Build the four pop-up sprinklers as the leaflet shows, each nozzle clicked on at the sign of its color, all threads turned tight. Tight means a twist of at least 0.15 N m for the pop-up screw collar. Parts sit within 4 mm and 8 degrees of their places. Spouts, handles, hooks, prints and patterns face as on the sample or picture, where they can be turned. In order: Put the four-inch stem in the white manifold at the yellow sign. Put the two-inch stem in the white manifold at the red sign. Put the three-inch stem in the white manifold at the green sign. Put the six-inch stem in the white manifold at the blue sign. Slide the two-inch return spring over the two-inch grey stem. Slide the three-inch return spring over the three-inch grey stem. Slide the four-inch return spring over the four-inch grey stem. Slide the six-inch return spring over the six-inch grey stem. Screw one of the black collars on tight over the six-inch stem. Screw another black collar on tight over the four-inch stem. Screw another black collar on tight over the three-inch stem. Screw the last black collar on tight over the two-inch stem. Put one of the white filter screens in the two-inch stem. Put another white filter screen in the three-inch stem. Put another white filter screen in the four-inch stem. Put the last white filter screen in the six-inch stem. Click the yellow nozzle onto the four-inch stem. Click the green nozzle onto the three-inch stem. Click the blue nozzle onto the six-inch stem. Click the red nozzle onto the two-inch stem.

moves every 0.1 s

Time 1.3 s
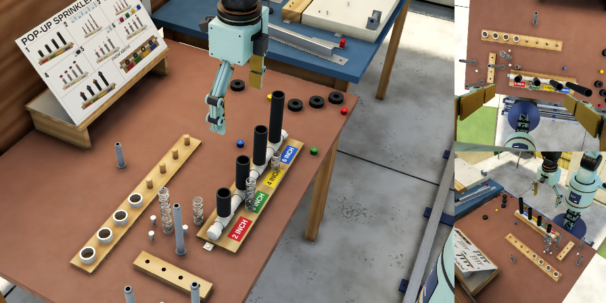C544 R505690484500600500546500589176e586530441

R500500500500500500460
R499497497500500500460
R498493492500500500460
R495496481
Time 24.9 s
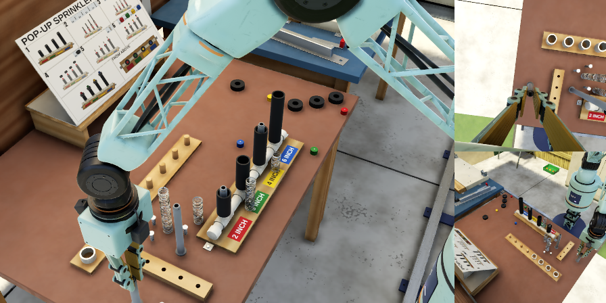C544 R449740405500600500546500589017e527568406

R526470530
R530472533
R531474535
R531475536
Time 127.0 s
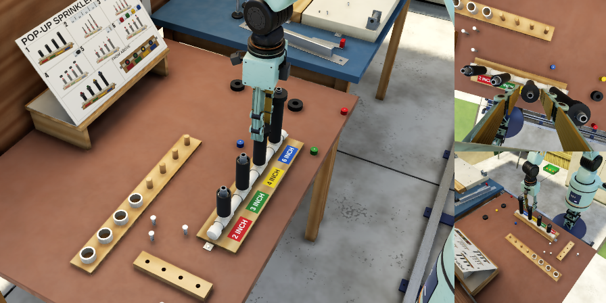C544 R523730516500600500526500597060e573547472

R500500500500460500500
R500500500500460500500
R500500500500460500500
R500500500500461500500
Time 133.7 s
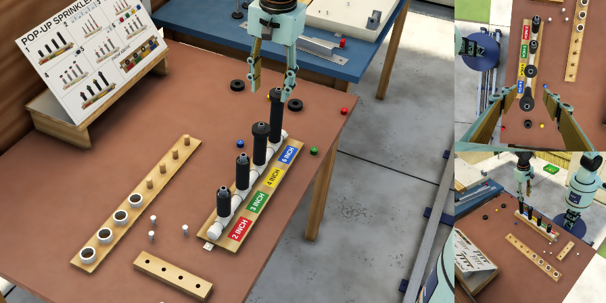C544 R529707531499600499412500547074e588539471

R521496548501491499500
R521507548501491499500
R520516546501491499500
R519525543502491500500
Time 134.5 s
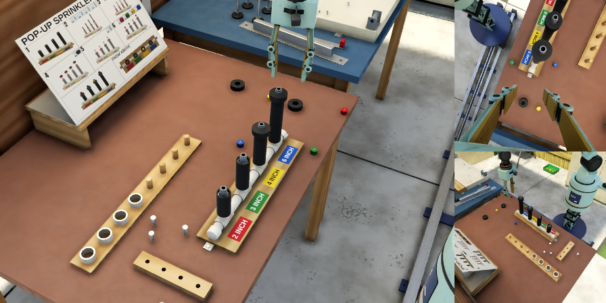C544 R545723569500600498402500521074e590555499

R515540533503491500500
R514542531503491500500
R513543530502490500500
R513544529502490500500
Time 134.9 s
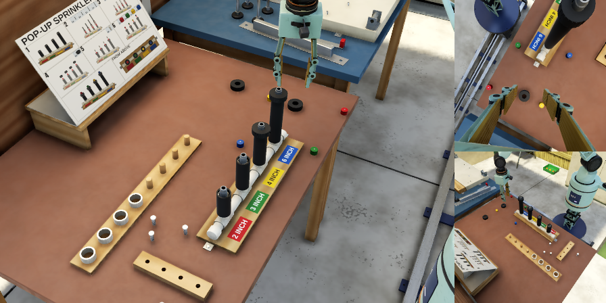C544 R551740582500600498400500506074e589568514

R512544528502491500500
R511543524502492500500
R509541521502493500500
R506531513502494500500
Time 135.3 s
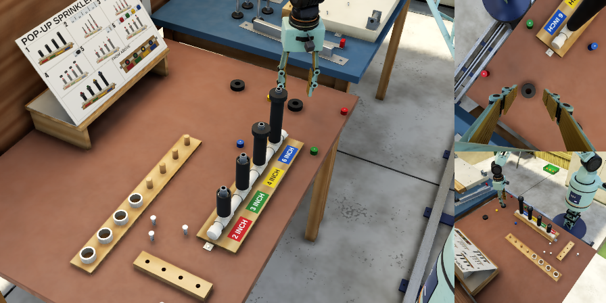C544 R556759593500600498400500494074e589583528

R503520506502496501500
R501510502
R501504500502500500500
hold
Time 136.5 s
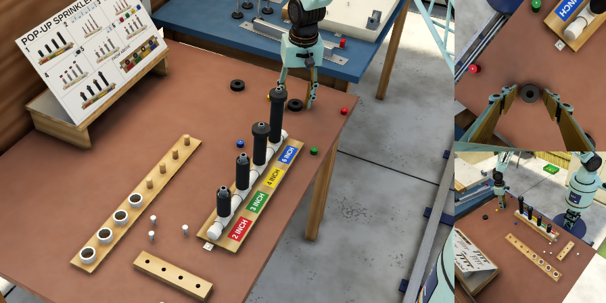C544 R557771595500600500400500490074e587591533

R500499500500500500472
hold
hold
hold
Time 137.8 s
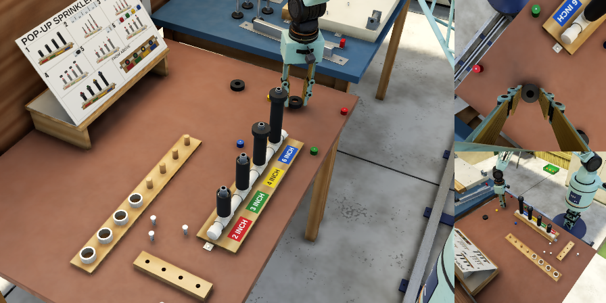C544 R555766593500600500401500488048e587588531

R481472480500494500500
R476470472499493499500
R472471469499492499500
R470474467499492500500
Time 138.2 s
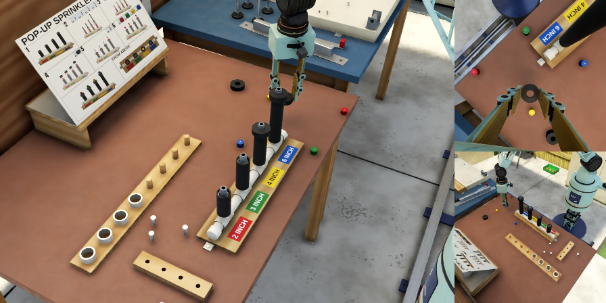C544 R544753581500600502403500477048e582577519

R469474467498492500500
R469475467498492500500
R469476467498492500500
R468475468499492501500
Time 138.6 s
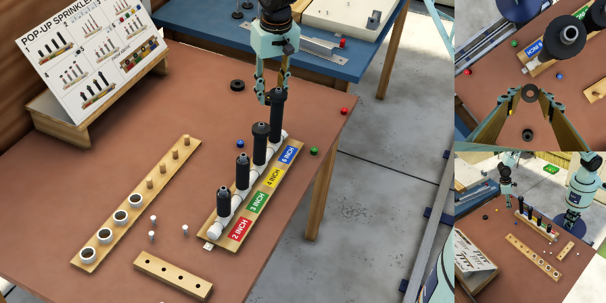C544 R531742566500600501406501465048e576568506

R468476467498493501500
R469476466498493500500
R469477465498492500500
R471477463499492500500
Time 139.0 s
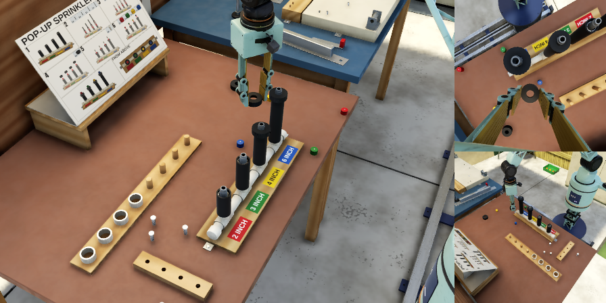C544 R517731551500600501411501454048e571561493

R473479462499492501500
R476480459499492501500
R480483456498492500500
R486486453498492500500
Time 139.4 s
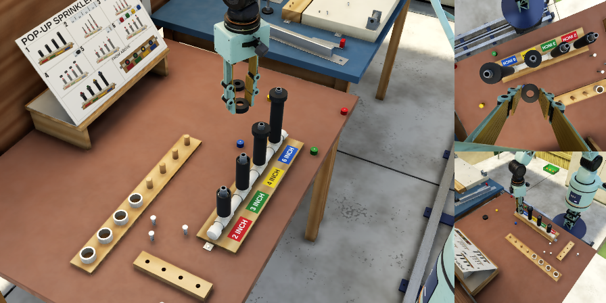C544 R507723532500600502417501444048e568554479

R491488451498492500500
R497491449498492500500
R501495449498493500500
R505499449498493500500
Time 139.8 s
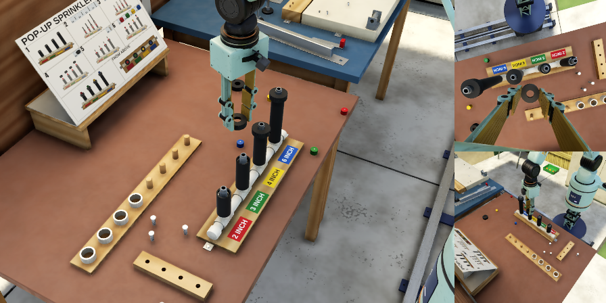C544 R507720510500600502424501435048e569546465

R507502449498492500500
R508506456498493500500
R508511466498495499500
R505516481497497499500
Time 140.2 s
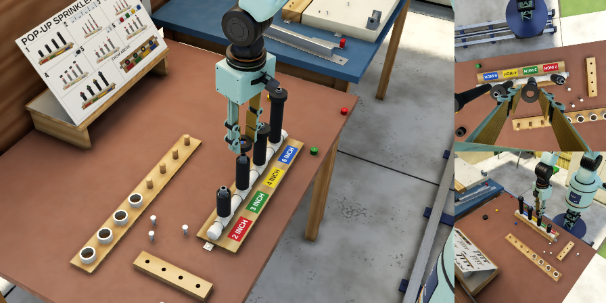C544 R510723492500600502431501428048e569542456

R502520493
R501519500498499500500
R500515500
R500508500
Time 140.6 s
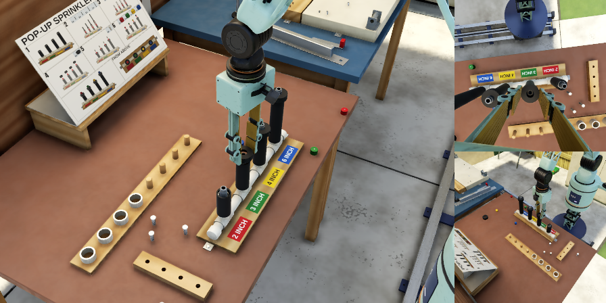C544 R510731492500600499432500427048e565546459

R500502500
hold
hold
hold
R500502500
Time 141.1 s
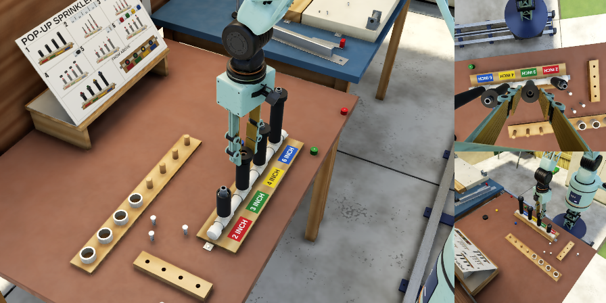C544 R510731492500600500432500427048e564547459

R500504500
R501506499
R501506499
R500505500
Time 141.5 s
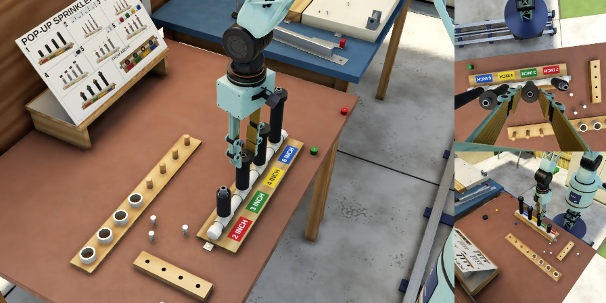C544 R510733491500600500432500427048e563548460

R500505500
R500505500
R500505500
R500500500
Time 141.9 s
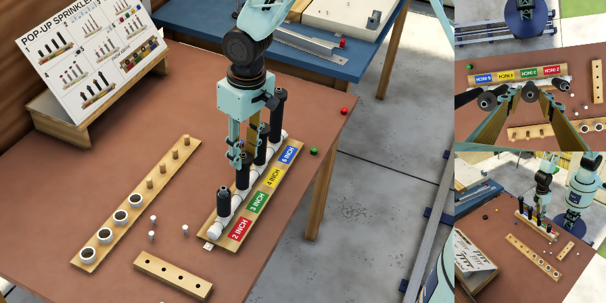C544 R510734492500600500432500427048e562549460

hold
hold
hold
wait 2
R499500500500517500500
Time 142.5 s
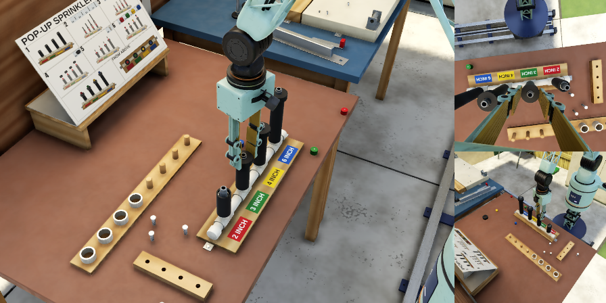C544 R510734492500600500432500427048e562548460

R499500500500535500500
R499500501500540500500
R499500501500540500500
R499500501500540500500
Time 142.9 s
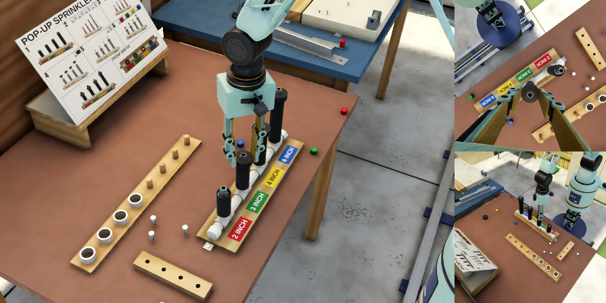C544 R510734491500600500403500475048e562549460

R500500501500540500500
R500500501500540500500
R500501501500540500500
R500500501500540500500
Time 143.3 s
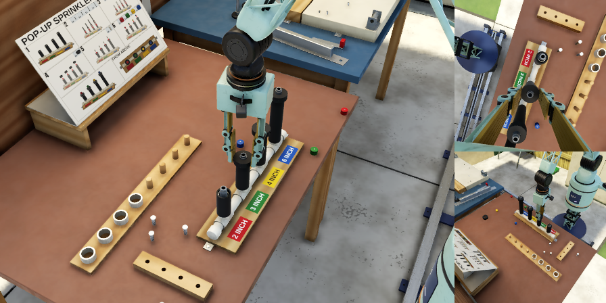C544 R510734491500600500407500536048e562549460

R500500501500540500500
R500500501500539500500
R500500501500539500500
R501500501500540500500
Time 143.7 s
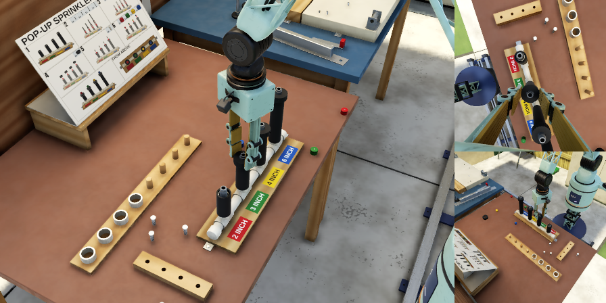C544 R510735492500600500444500583048e562549460

R501500500500540500500
R501500500500540500500
R501500500500540499500
R501500500500540499500
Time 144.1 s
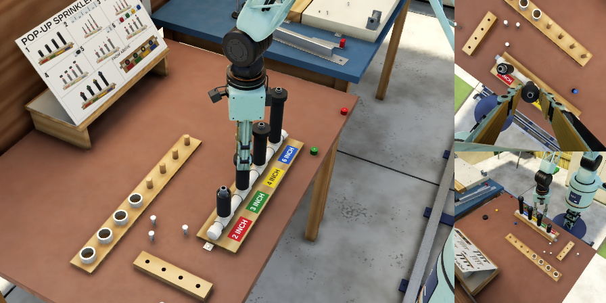C544 R510735492500600500503500600048e562549460

R501500500500540500500
R501500500500540500500
R501500500500540500500
R501500500499540500500
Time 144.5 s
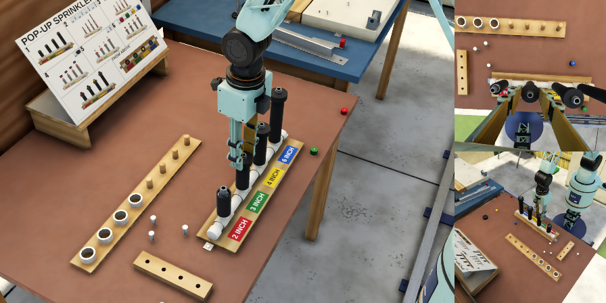C544 R510735492500600500560500580048e562549460

R501500499500539500500
R501500499500539500500
R501501499499540500500
R500501499499540500500
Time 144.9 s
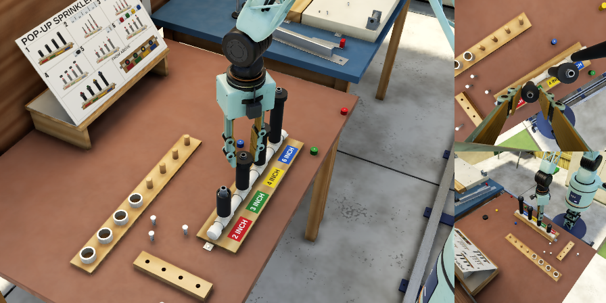C544 R510735492500600501595500530048e562549460

R500501499499539500500
R500501499499540500500
R500501499499540500500
R500501499500540500500
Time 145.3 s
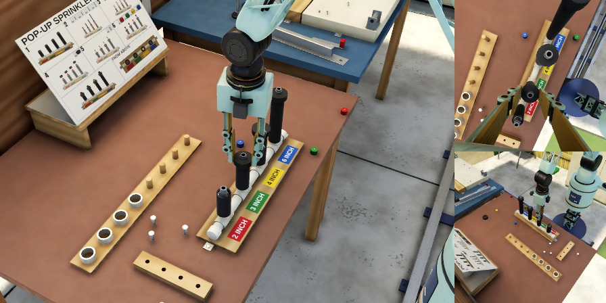C544 R510735492500600500595500469048e561549460

R500501499500540500500
R500500499499540501500
R499500499499539501500
R499500499500539500500
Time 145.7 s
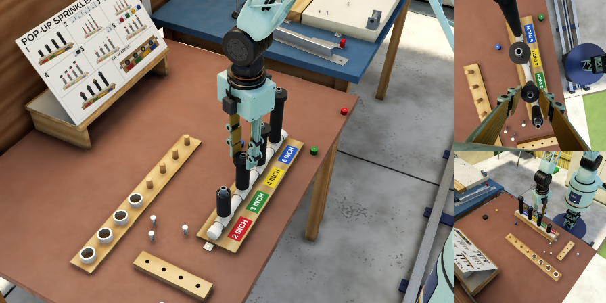C544 R510735492500600499560499420048e562549461

R499500499501540500500
R499500499500540500500
R499500499499540501500
R499500500500540501500
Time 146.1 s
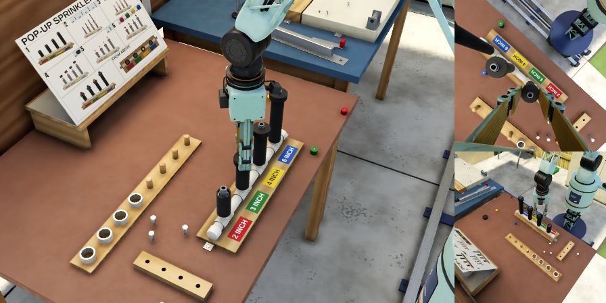C544 R510735492501600500503500400048e561549460

R499501500500534501512
R499500500500519501500
hold
hold
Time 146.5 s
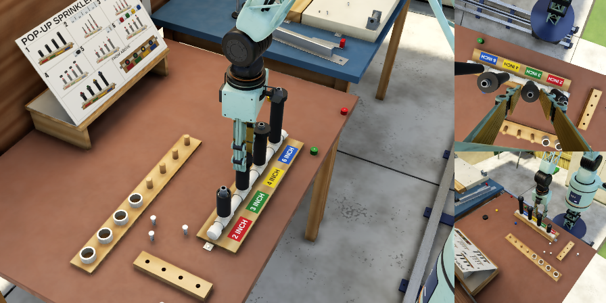C544 R510735492500600500470500405061e562549460

hold
R500500500500500500500
R500500500500495500500
R500500500500480500500
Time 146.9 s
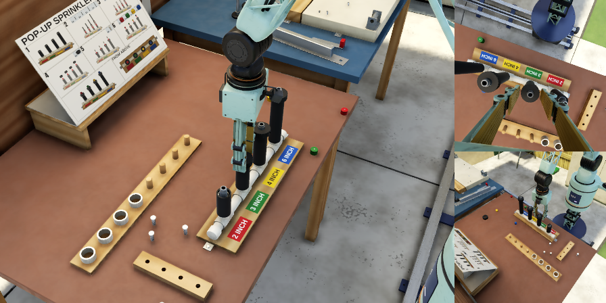C544 R510735492500600500473500404060e562549461

R500500500500466500500
R500500500500461500500
R500500500500460500500
R500500500500460500500
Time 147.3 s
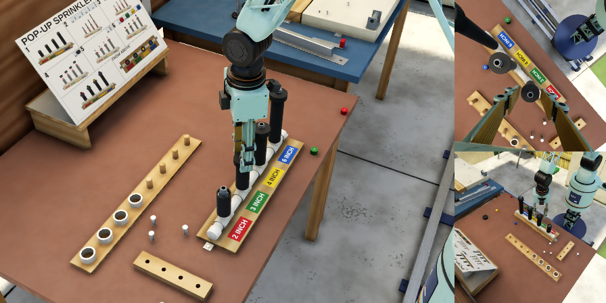C544 R510735492500600500529500404060e562549461

R500500500500461500500
R500500500500461500500
R500500500500461500500
R500500500500461500500
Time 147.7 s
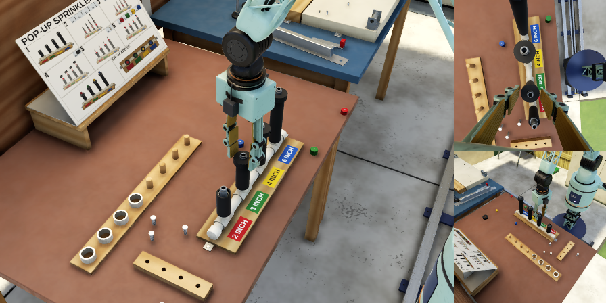C544 R510735492500600500579500438060e562549461

R500500500500461500500
R500500500500461500500
R500500500500461500500
R500500500500460500500
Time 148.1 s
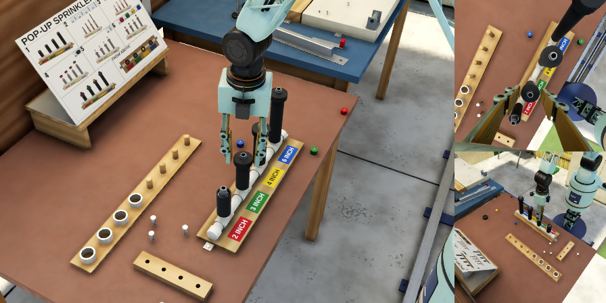C544 R510735492500600500600500494060e562549461

R500500500500461500500
R500500500500461500500
R500500500500461500500
R500500500500461500500
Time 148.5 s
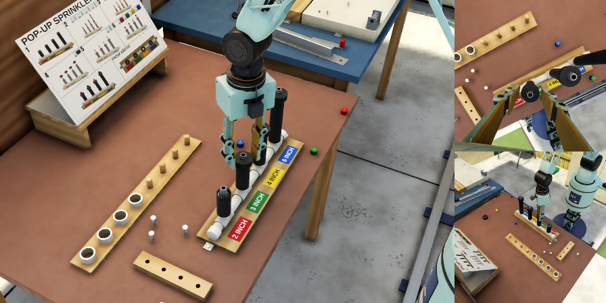C544 R510735492500600500585500552060e562549460

R500500500500461500500
R500500500500461500500
R500500500500461500500
R500500500500461500500
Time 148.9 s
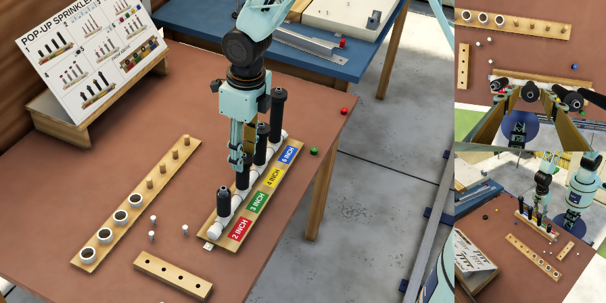C544 R510735492500600500540500592060e562549461

R500500500500461500500
R500500500500460500500
R500500500500461500500
R500500500500461500500
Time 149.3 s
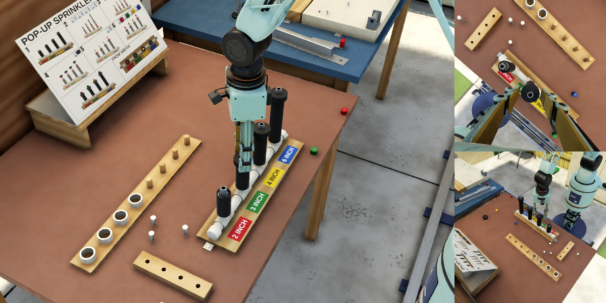C544 R510735492500600500480500598060e562549461

R500500500500461500500
R500500500500461500500
R500500500500461500500
R500500500500461500500
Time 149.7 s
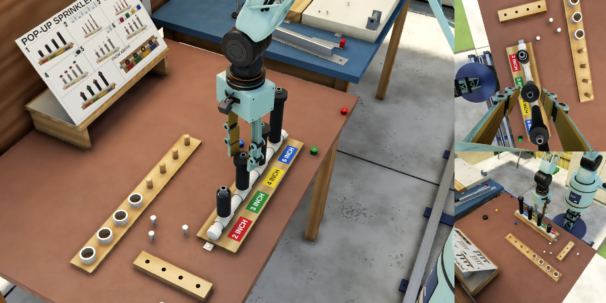C544 R510735492500600500428500569060e561549460

R500500500500461500500
R500500500500461501500
R500500500500461501500
R500500500500461500500
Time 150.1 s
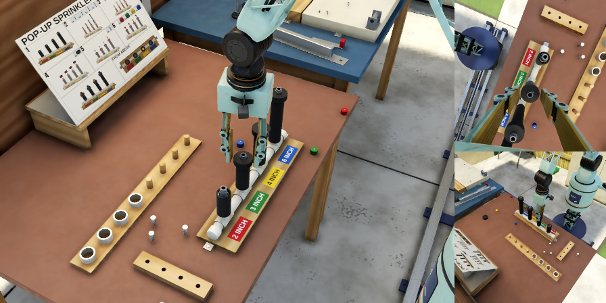C544 R510735492499600500401500516060e562549461

R500501500500460500500
R500501500500460500500
R500500500500461500500
R500499500500461500500
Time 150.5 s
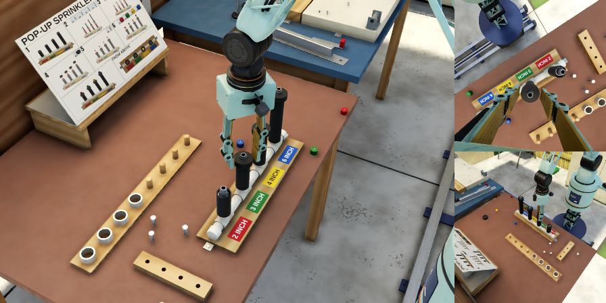C544 R510735492500600500410500456060e561549461

R500500500500469500500
R500500500500485500500
R500500500500496500500
hold
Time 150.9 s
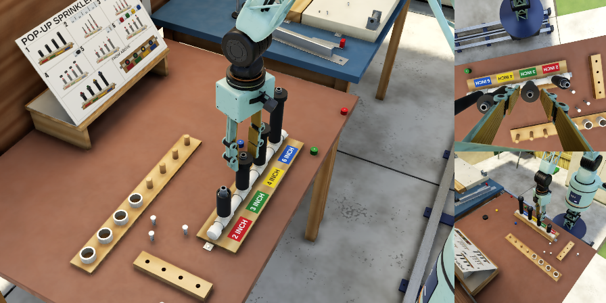C544 R510735492500600500427500432060e562549461

hold
R500500500500501500485
R500500500
hold
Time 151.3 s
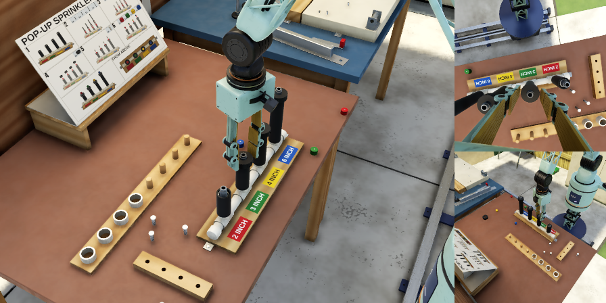C544 R510735492500600500427500432053e562549461

hold
hold
hold
R500501500500507500494
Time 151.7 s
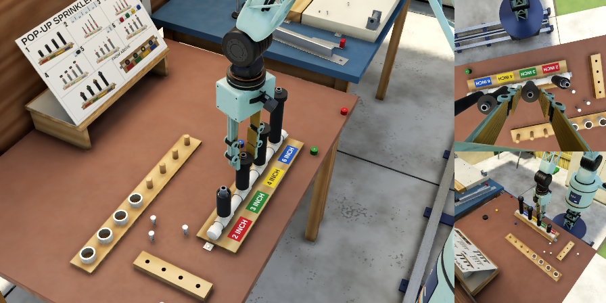C544 R510735492500600500426500432049e562549461

R500501500500523500500
R500501500500535500500
R500501500500539500500
R500501500500539500500
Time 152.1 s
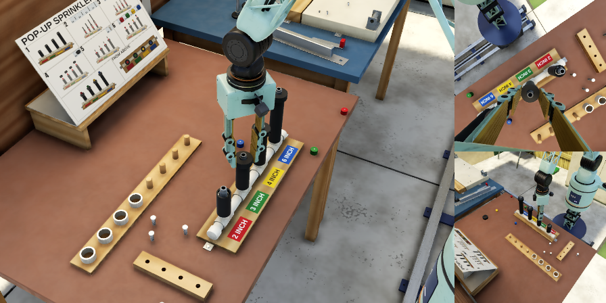C544 R510735492500600500404500472048e562549461

R500501500500539500500
R500501500500539500500
R500501500500539500500
R500501500500539500500
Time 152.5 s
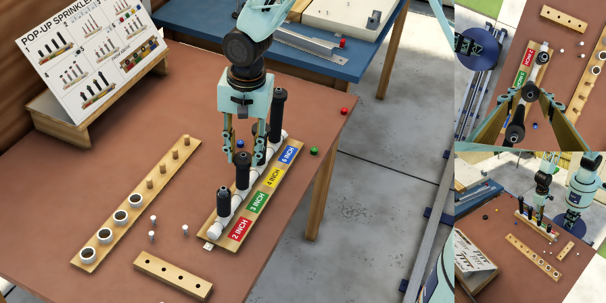C544 R510735492500600500405500532048e562549460

R500501500500539500500
R500501500500539500500
R500501500500539500500
R500501500500539500500
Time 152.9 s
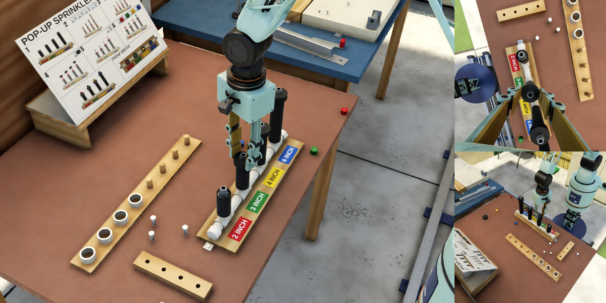C544 R510735492500600500440500580048e562549460

R500501500500539500500
R500501500500539500500
R500501500500539500500
R500501500500539500500
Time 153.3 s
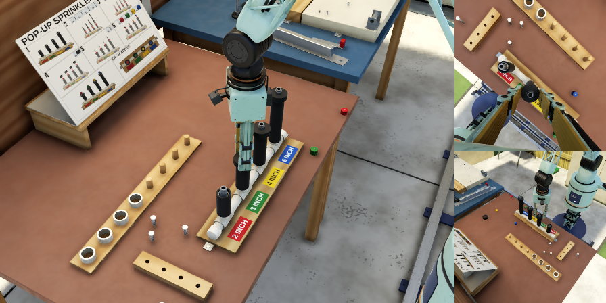C544 R510735492500600500496500600048e561549460

R500501500500539500500
R500501500500539500500
R500501500500538500500
R500501500500539500500
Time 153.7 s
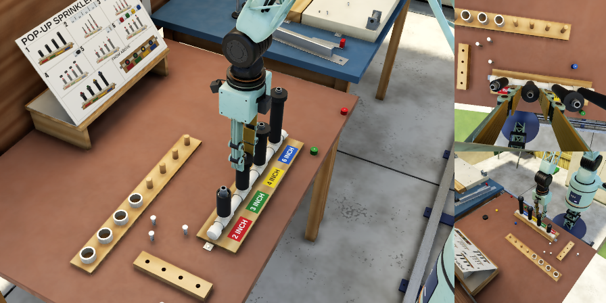C544 R510735492500600500553500585048e561549460

R500501500500539500500
R500501500500539500500
R500501500500540500500
R500501500500541500500
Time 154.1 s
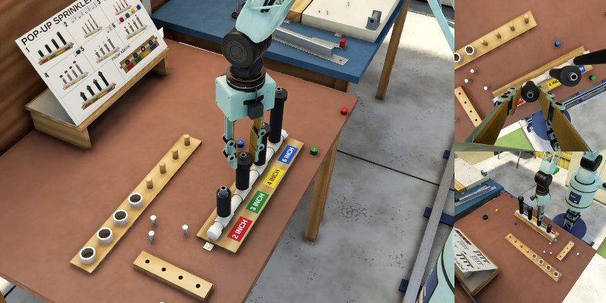C544 R510735492500600500592500538048e561549460

R500501500500541500500
R500501500500540500500
R500501500500540500500
R500501500500540500500
